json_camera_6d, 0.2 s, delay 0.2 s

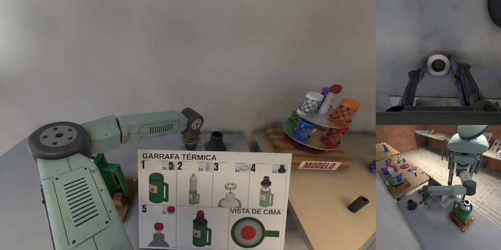R 11 179 698, 0 81 59, 100 0 0, 51. Base. Camera 573, 0 -81 -59
{"arm": {"position": [0.011, 0.179, 0.698], "rotation": [-0.002, -0.586, 0.810, 1.000, -0.003, 0.001], "gripper": 0.051}, "base": [0.000, 0.000, 0.000]}

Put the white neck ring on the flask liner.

{"arm": {"position": [0.011, 0.160, 0.683], "rotation": [-0.002, -0.614, 0.789, 1.000, -0.003, 0.001], "gripper": 0.041}, "base": [0.000, 0.000, 0.000]}
